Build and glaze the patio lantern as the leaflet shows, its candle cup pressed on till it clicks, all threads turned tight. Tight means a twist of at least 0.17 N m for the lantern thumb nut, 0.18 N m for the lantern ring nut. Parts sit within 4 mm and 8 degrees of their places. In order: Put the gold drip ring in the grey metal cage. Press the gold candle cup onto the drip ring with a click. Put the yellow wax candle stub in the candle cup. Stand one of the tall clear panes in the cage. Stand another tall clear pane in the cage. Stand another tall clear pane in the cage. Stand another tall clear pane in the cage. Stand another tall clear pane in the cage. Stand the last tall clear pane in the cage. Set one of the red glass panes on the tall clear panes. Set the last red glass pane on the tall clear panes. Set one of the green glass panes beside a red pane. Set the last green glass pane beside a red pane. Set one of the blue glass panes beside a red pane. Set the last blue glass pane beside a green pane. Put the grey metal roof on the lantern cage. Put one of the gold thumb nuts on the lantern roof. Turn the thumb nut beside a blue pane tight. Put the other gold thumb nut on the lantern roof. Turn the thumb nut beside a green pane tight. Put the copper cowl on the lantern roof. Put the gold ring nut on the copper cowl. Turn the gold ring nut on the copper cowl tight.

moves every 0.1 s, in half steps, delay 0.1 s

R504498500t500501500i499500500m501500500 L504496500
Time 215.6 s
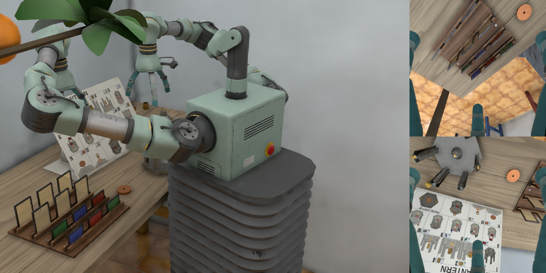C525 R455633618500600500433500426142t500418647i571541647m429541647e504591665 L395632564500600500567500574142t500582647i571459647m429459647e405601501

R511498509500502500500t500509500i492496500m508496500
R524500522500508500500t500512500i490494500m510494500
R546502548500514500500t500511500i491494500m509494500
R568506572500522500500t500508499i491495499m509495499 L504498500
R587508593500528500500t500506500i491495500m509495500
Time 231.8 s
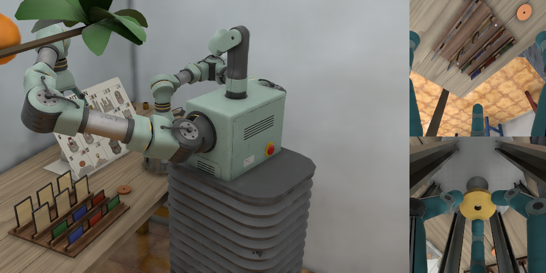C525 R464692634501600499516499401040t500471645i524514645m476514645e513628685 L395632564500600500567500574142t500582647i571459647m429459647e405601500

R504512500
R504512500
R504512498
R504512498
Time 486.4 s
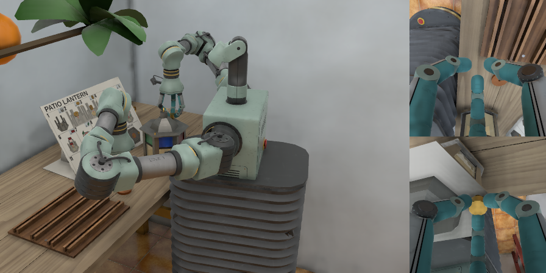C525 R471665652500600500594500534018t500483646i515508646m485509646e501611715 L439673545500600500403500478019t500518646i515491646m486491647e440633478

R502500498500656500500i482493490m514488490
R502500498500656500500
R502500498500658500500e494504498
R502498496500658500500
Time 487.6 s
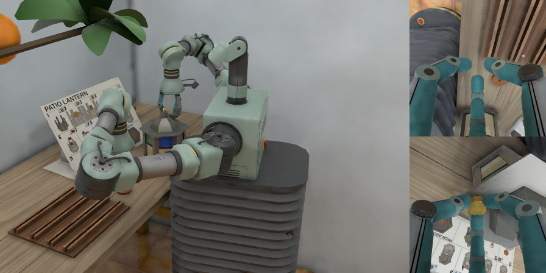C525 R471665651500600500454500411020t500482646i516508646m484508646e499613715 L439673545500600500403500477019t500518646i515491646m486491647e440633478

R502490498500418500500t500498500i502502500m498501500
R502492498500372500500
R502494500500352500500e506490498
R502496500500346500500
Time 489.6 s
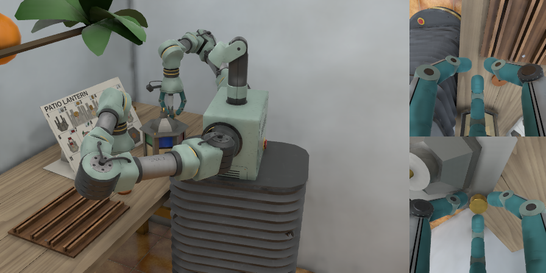C525 R471664651500600500493500600029t500477647i520511647m481511647e501610714 L439673545500600500403500478019t500518646i515491646m486491647e440633478

R502498500500344502500t500505500i496498500m504497500
R502502498500344502500t500506500i495497500m505497500
R502506498500350500500t500502499i498499499m502499499
R502508498500388500500t500505498i493496497m507496497
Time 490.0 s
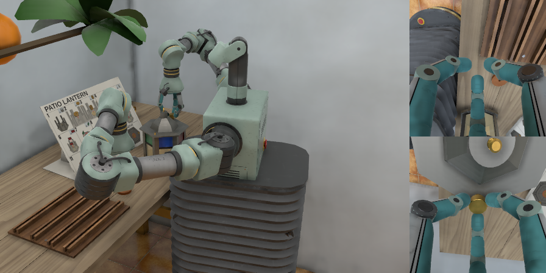C525 R471664651500600500422500562022t500481647i517510647m483509647e502609714 L439673545500600500403500478019t500518646i515491646m486491647e440633478

Rt500508496i489493494m512493494
Rt500513494i484490491m518491490
Rt500513493i483490490m520491489
hold
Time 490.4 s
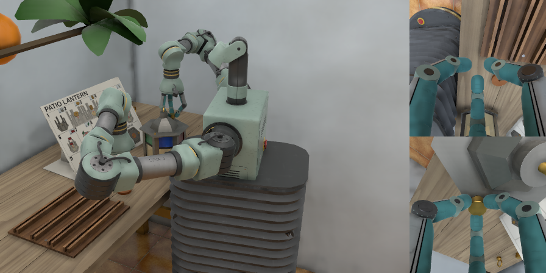C525 R471665651500600500404500528018t500483646i514509645m483508646e502610714 L439673545500600500403500478019t500518646i515491646m486491647e440633478

Rt500513494
R502498500500508500500
R502498500500546500500
R502498500500592500500e498500500
R502500498500628500500t500511495i486492492m516493491
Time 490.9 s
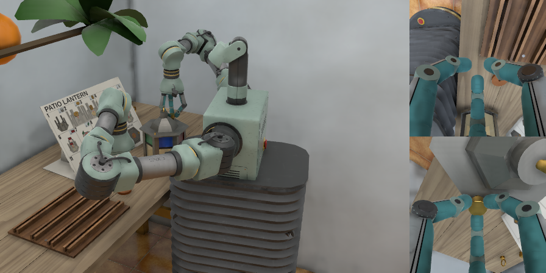C525 R471665651500600500407500537018t500483645i515508645m484508646e502610714 L439673545500600500403500478019t500518646i515491646m486491647e440633478

R502500498500648500500t500508496i488493494m513494493
R502500498500654500500i488494494
R502498498500656500500t500510496i486493493m515492493e496504500
R502498500500656500500t500511495i484492491m516491491
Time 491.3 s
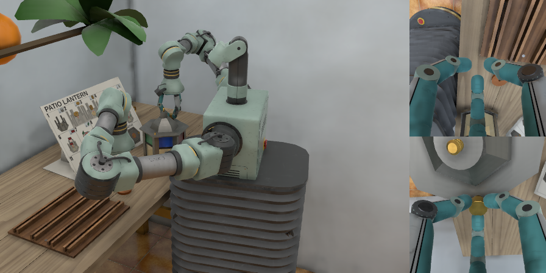C525 R471665651500600500459500591019t500483645i515508646m485509646e501610715 L439673545500600500403500478019t500518646i515491646m486491647e440633478

R502500500500656500500t500513494i482491490m518489490
R502500500500656500500
R502500498500656500500e496504500
R502500498500656500500i481491490
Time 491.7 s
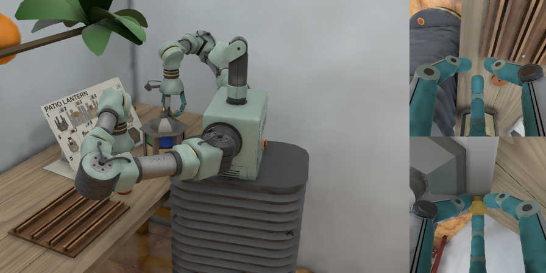C525 R471665651500600500539500592018t500483645i515508646m485509646e501611715 L439673545500600500403500477019t500518646i515491646m486491647e440633478

R502500498500656500500
R502500498500656500500
R502500498500656500500
R502500498500656500500
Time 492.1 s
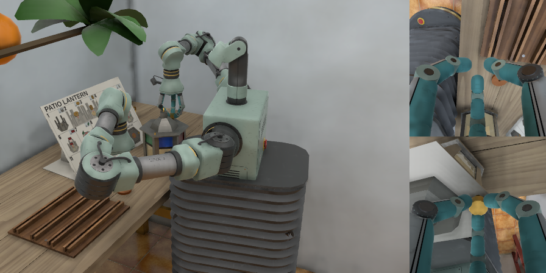C525 R471665651500600500594500534018t500483645i516508646m485509646e501611715 L439673545500600500403500478019t500518646i515491646m486491647e440633478

R502500498500656500500e496502500
R504500498500656500500
R504500498500658500500
R502500498500658500500
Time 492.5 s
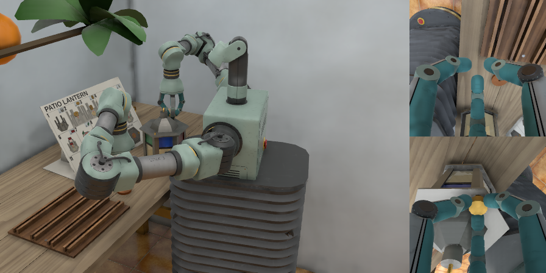C525 R471665652500600500589500453018t500483646i516508646m485509646e500612715 L439673545500600500403500478019t500518646i515491646m486491647e440633478

R502500498500656500500i480493490m516490491
R502500498500656500500
R502500498500656500500
R502500498500656500500e494508500
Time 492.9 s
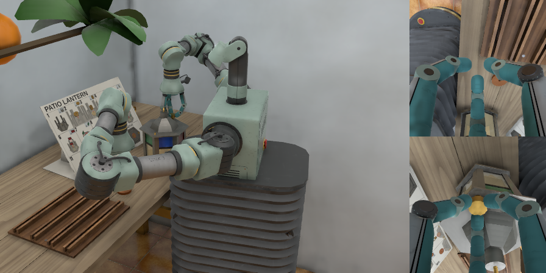C525 R471665652500600500535500406018t500483646i515508646m485508646e499613715 L439673545500600500403500478019t500518646i515491646m486491647e440633478

R502500498500648500500t500510495i485494493m513492493
R502496498500610500500t500503499i495498498m505497498
R502494498500558500500t500499500i501500500m500501500
R502492498500480500500t500498500i502501500m499501500
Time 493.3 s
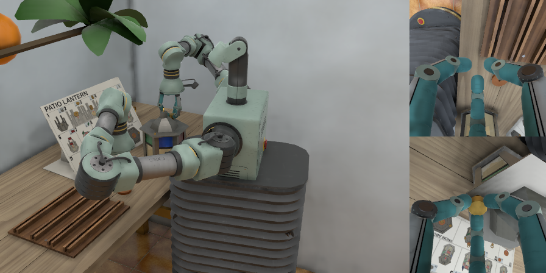C525 R471665652500600500454500411019t500482646i515508646m484508646e499614715 L439673545500600500403500477019t500518646i515491646m486491647e440633478

R502492498500414500500t500498500i502502500m498501500
R502492498500368500500
R502494498500348500500e506488500
R502496498500342500500
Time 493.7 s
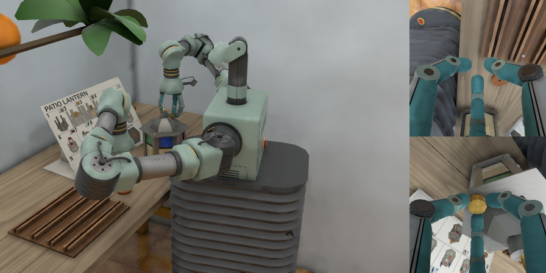C525 R471664651500600500492500400024t500480646i518510646m482509646e499614715 L439673545500600500403500477019t500518646i515491646m486491647e440633478

R502498500500340500500
R502498500500338500500
R502498500500338500500
R502498500500338500500
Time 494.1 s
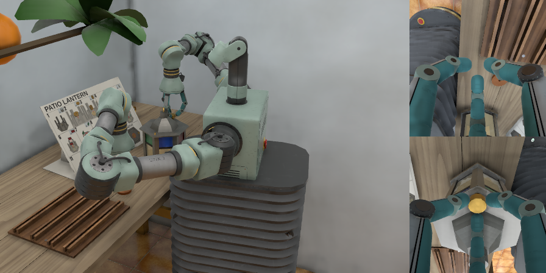C525 R471664651500600500570500428025t500479646i518510646m482510646e500612715 L439673545500600500403500478019t500518646i515491646m486491647e440633478

R502498500500338500500t500499500i501501500m499501500e504492498
R502498500500338500500t500498500
R502498498500338500500i502501500m499502500
R502498498500338500500m499501500
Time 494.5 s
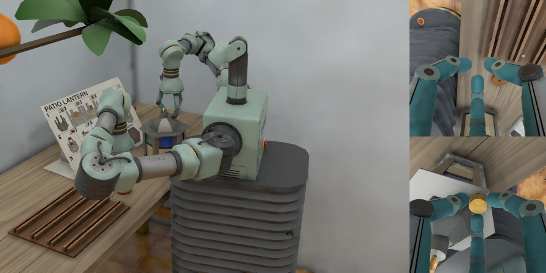C525 R471664651500600500600500506027t500478646i519511646m481510646e500611715 L439673545500600500403500478019t500518646i515491646m486491647e440633478

R502498498500338500500
R502498500500340500500
R502498500500340500500t500503500i497499500m503498500e504494500
R502502500500340500500t500504500m504498500
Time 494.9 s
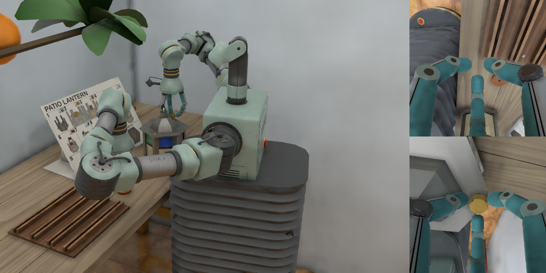C525 R471664651500600500561500579029t500478646i520511646m480511646e500611715 L439673545500600500403500478019t500518646i515491646m486491647e440633478

R502506500500346500500t500504500i497498500
R502506500500386500500t500503500i497498500m503498500
R502504500500432500500t500502499i497498499m504498498
Rt500507496i490494495m511494494
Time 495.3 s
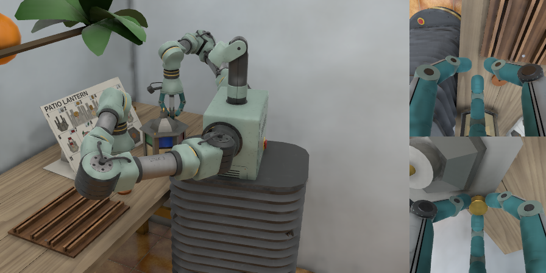C525 R471665651500600500495500600022t500482646i517510646m483509647e501610715 L439673545500600500403500478019t500518646i515491646m486491647e440633478

Rt500511494i486491492m516492491
Ri486491492
Rm516493492
R502498500500506500500
R502496500500540500500
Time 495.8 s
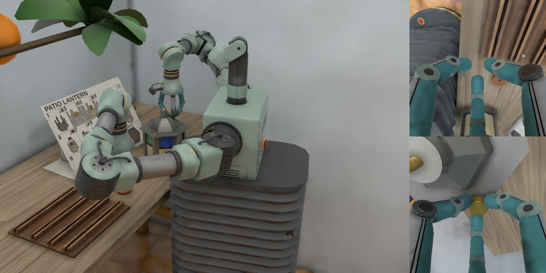C525 R471665651500600500483500599019t500483645i515509645m484508646e501610715 L439673545500600500403500478019t500518646i515491646m486491647e440633478

R500494500500582500500m516494492
R500494498500616500500e498500500
R500494498500632500500t500508496i488493493m513494493
R500494498500636502500t500510495i486492492m515493492
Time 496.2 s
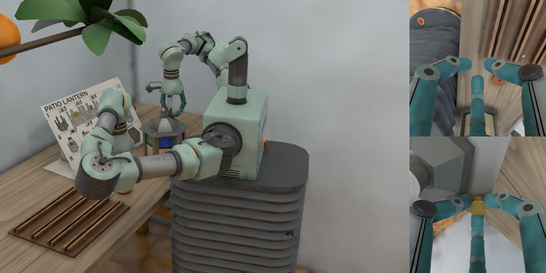C525 R471665651501600500523500597018t500483645i516508645m485508646e500611715 L439673545500600500403500478019t500518646i515491646m486491647e440633478

R500494500500638502500t500511495i484492491m516491491
R500494500500638502500
R502494500500632500500e498502500
R502494498500598500500i484491491
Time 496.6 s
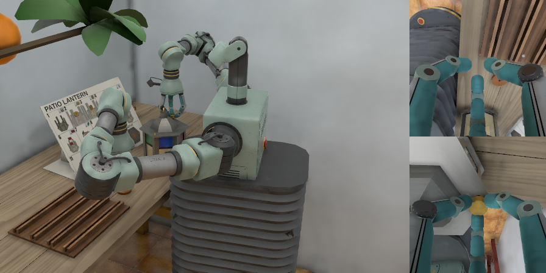C525 R471665651500600500582500557018t500483645i516509645m485508646e500612715 L439673545500600500403500478019t500518646i515491646m486491647e440633478

R502494498500558500500
hold
hold
hold
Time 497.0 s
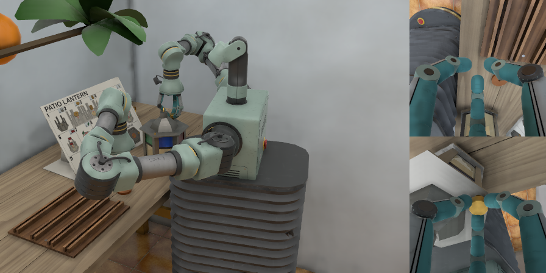C525 R471665651500600500596500527018t500483645i516508645m485509646e500612715 L439673545500600500403500478019t500518646i515491646m486491647e440633478

hold
R502492500t500509496i487494493m512493493
R502490500500494500500t500503499i495498498m504498498
R502488500500468500500t500499500i501500500m499500500
R504486500500436500500t500498500i502501500m498501500
R504488500500408500500
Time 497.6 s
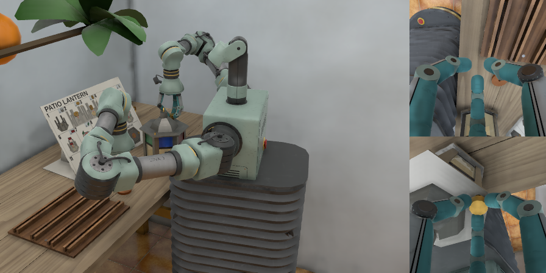C525 R471665651500600500595500530021t500482646i517509646m484509646e500611715 L439673545500600500403500478019t500518646i515491646m486491647e440633478

R504496500500400500500t500502499i495498498m505498498
R502506500500422500500t500512495i484492492m516491492
R502514500t500520490i474486484m526486484
R502514498t500499501i499500500m501500500
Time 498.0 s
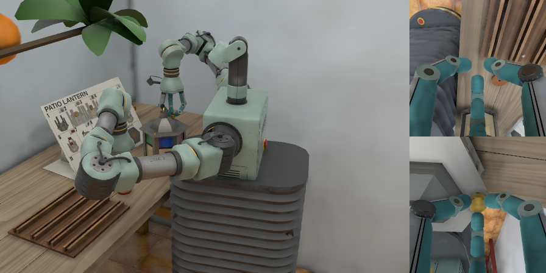C525 R471664651500600500571500570016t500484645i515508644m486508645e501611715 L439673545500600500403500478019t500518646i515491646m486491647e440633478

Rt500497502i498499500m502500500
Ri497498499m503499499
Rt500498501i496497499m504498499
Rt500499501i495496498m506497498
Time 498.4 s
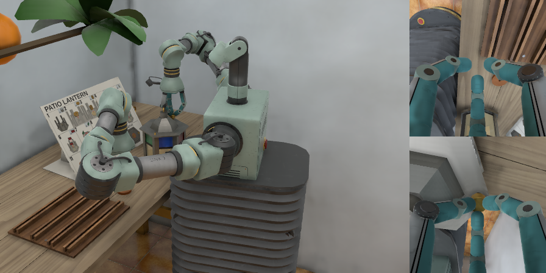C525 R471664651499600500565500576011t500488643i513508644m487507644e501611715 L439673545500600500403500478019t500518646i515491646m486491647e440633478

Rt500500501i494496497m507497497 L502498500
Rt500501500i493495497m508496497
Rt500502499i492495496m509496496
R502516500500504498500i491494496m510495496
R502516500500524498500t500503499i490493495m511494495
R502514500500548500500t500504498i489493494m512494494
R500514500500570500500t500505498i488493494m512493494e496506502
R500516500500580500500t500506498i486492493m513492493e496506502
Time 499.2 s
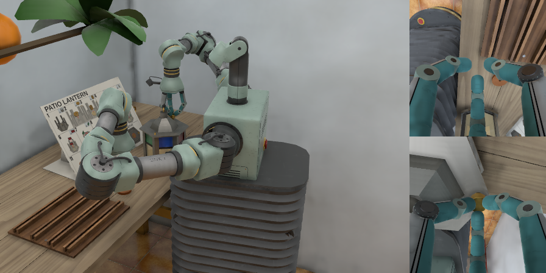C525 R471664651500600500571500570011t500488643i514508644m488507644e501611715 L439673545500600500403500478019t500518646i515491646m486491647e440633478

R500514500500584500500t500507497i485492492m514492492
R500516500500584500500i484491491m515491491
R502516500500576498500t500508496i483491491m516491491
R502516500498566498500t500509496i482490490m517490490
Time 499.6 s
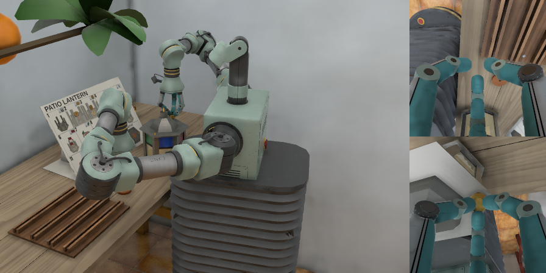C525 R471664651499600500594501535011t500488643i514508644m488507644e501611715 L439673545500600500403500478019t500518646i515491646m486491647e440633478

R502516500498558498500t500510495i481490489m518490489
R502516500500554500500i480489488m518489488
R502516500500552500500t500511494i479489487m519488487
R502516500500552498500t500512493i478488486m520488486
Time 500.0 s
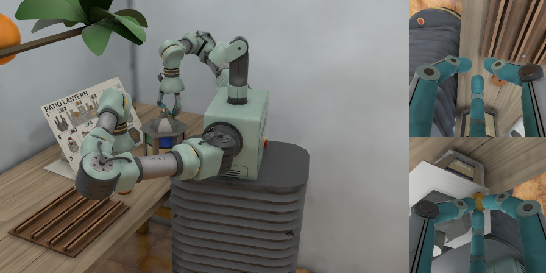C525 R471664651500600500600500503011t500488643i514507644m489507644e500611715 L439673545500600500403500478019t500518646i515491646m486491647e440633478

R502516502498552498500
R502516502498552498500t500514492i476488484m521487484
R502516502500552498500
R502514502500552498500t500515491i474487483m523486483
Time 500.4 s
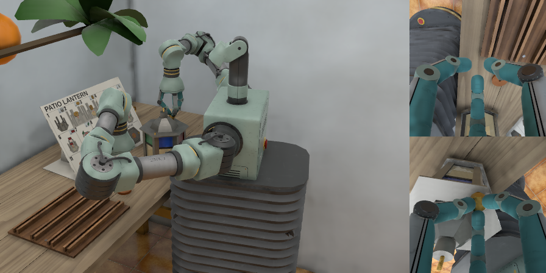C525 R471664651500600500597500477011t500488643i515507644m489507644e500612715 L439673545500600501403500478019t500518646i515491646m486491647e440633478

R502514502500554498500t500516491i474486482m524486482
R502514502500550500500t500517490i473486481m524485481e498508502
R502516502500538500500t500517489i471486480m525485480e500506502
Rt500518489i470486479m525484479
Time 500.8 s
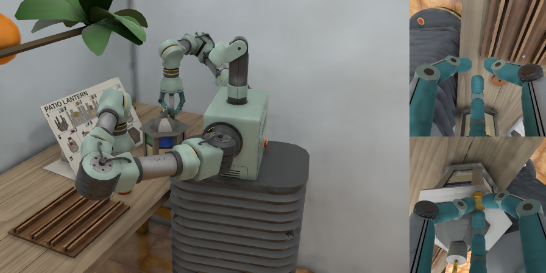C525 R471664651500600500588500452011t500488643i515506644m490507644e499612715 L439673545500600501403500477019t500518646i515491646m486491647e440633478

Rt500519488i469486478m526483478
R504514504498506498500i469485477m526483477
Rt500520487i468485476m527483476
Rt500521486i467484475m528482475
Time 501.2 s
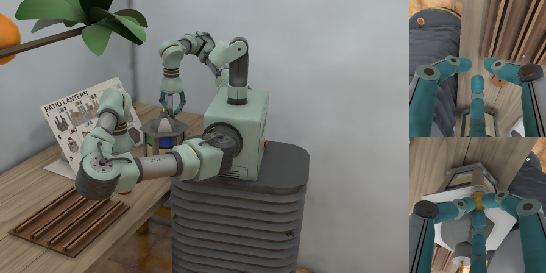C525 R471664651500600501583501445011t500488643i516506644m490507644e500612714 L439673545500600501403500478019t500518646i515491646m486491647e440633478

R504516502498506500500
R504516502498518500500
R504516502500530500500
R504516504500530498500
